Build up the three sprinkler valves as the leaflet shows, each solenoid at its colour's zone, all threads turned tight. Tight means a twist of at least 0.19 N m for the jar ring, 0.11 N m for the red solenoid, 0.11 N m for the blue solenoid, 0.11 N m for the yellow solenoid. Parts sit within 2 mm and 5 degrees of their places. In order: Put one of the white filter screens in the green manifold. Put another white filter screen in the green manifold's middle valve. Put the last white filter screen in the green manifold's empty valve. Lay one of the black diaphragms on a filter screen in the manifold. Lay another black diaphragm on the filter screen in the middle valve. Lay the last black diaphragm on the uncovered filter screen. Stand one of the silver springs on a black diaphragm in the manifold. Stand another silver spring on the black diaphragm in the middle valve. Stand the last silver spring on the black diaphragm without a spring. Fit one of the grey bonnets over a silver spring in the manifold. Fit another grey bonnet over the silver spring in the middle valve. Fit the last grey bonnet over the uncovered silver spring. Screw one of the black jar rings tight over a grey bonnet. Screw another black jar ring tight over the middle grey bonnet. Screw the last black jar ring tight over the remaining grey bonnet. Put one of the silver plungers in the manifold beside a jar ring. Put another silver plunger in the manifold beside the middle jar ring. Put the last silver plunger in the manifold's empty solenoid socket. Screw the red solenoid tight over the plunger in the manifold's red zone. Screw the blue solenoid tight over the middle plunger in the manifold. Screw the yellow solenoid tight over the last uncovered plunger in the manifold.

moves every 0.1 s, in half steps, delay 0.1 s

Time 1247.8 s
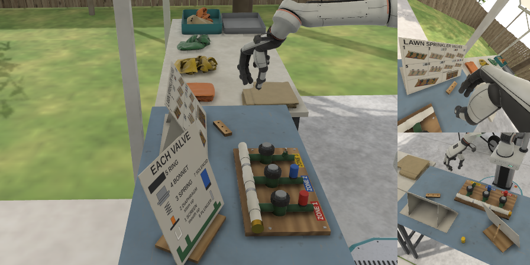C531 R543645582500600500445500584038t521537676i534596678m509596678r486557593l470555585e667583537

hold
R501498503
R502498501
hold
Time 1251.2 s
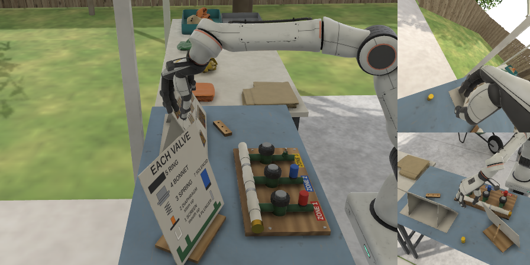C531 R477644524499600500443499582038t521537676i534596678m509596678r486557593l470555585e603583478

hold
R498508499500490500500
R489522499500478500500
R480536500500464500500
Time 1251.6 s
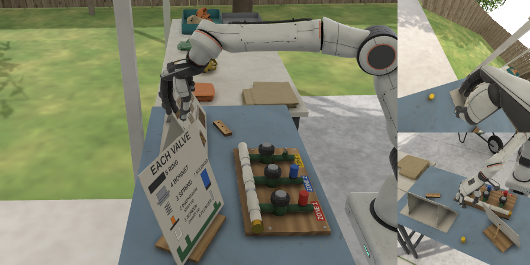C531 R476646524499600500438499579038t521537676i534596678m509596678r486557593l470555585e603583479

R474546499500452500500
R472544498499444502500
R472538498498444504500
R473530501498448504500
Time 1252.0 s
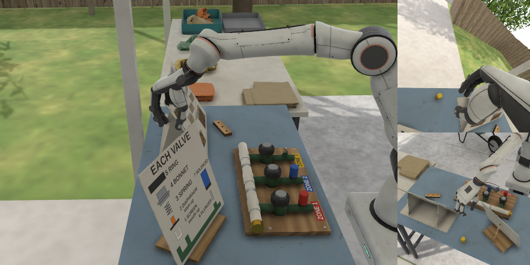C531 R470655523501600501414500551038t521537676i534596678m509596678r486557593l470555585e601584481

R473526501498450504500
R476524500498450504500
R476522500498450504500
R474524499498450504500
